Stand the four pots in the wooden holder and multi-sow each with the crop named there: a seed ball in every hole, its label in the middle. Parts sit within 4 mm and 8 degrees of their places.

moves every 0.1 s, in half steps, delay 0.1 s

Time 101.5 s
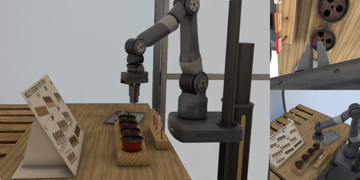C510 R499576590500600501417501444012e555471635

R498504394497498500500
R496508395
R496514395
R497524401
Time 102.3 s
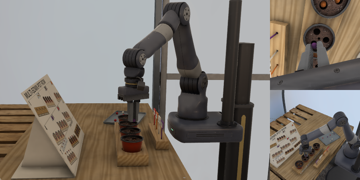C510 R498588546500600501417501444012e540484604

R499542492
R500522503
R500506503
hold
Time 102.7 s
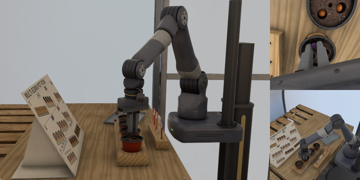C510 R498594545500600500417500444012e538486602

hold
hold
hold
R502498504
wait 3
R502498501500498500508
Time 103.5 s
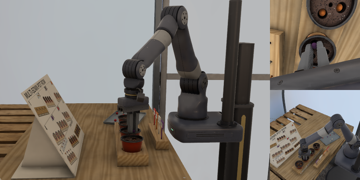C510 R498594545500600500417500444012e538486602

hold
R500498503500500500500
hold
R500486503
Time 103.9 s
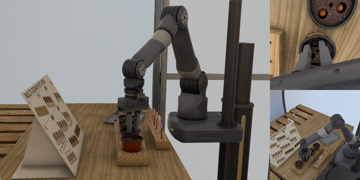C510 R498594545500600500418500443020e538486602

R500464506
R500446527500502500500
R499436558500506500500
R498442584500512500500
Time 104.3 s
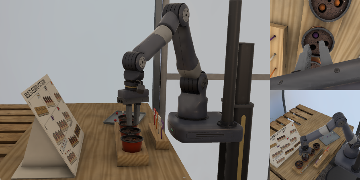C510 R498583551500600500417500445020e542481609

R498456599500518500500
R498472605500520500500
R497482606500522500500
R495486608501524498500
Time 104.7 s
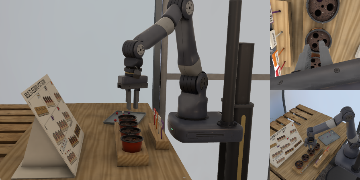C510 R497576574500600499409500458020e549474625

R495492608503526500500
R497496612502526501500
R498498611500524500500
R497502609501524498500
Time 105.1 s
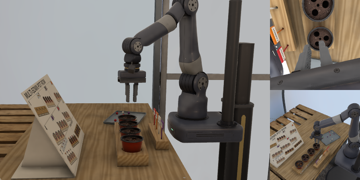C510 R496575598500600499403500476020e556470636

R495506608503526500500
R496508611502526501500
R496512614502526501500
R496514611503526500500
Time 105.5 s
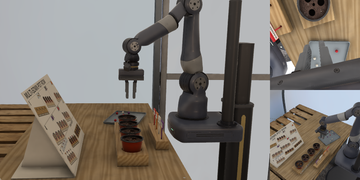C510 R495577621500600499400500496020e561469642

R495518608503524500500
R494520609503524500500
R494524609500524500500
R495528608500526500500
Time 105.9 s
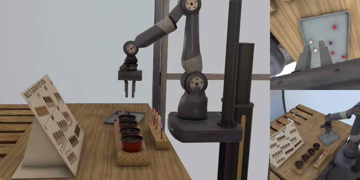C510 R493580642500600500401500512020e560469645

R497534606503526500500
R497540604503524500500
R496546598503522500500
R496556592503518500500
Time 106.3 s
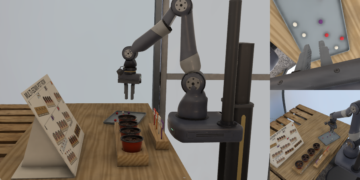C510 R492590667500600499406501533020e550471651

R496566580502514501500
R497566558502508501500
R498556533
R498536511
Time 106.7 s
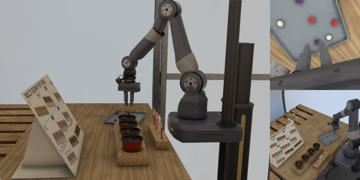C510 R492602679500600499408500539020e540475659

R500514503
hold
R500500500
hold
hold
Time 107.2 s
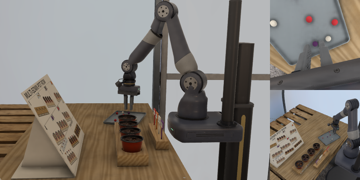C510 R491605680500600500408500539020e536477661

hold
R501500498
hold
R500500500
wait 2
R500512500
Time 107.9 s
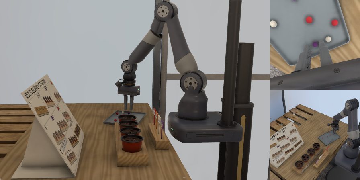C510 R491605680500600500408500539020e535477661

R500522500
R503524500
R503520500
R500512500
